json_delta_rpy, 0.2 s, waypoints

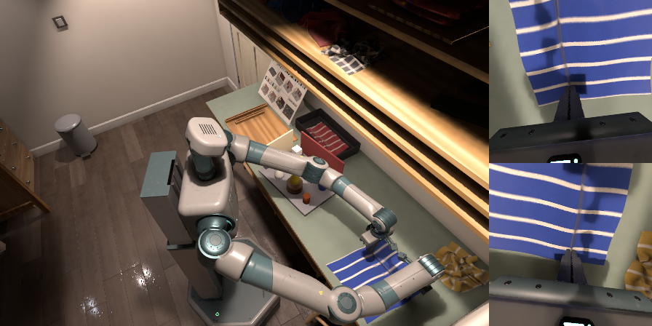R 775 -294 13, 0 0 -100, 91 42 0, 2. L 687 -104 13, 0 0 -100, -91 -42 0, 2. Base. Camera 271 -684 1318, -8 66 -75, 99 -1 -11

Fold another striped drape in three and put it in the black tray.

{"right": {"position": {"x": 0.2, "y": 0.8, "z": -6.5}, "rotation": {"roll": 0.1, "pitch": 0.1, "yaw": 0.1}}, "left": {"position": {"x": 0.2, "y": -0.3, "z": -5.2}, "rotation": {"roll": 0.0, "pitch": 0.2, "yaw": 0.0}, "grip": 0.03}, "base": {"forward": 0.0, "left": 0.1, "turn_left": 0.0}}
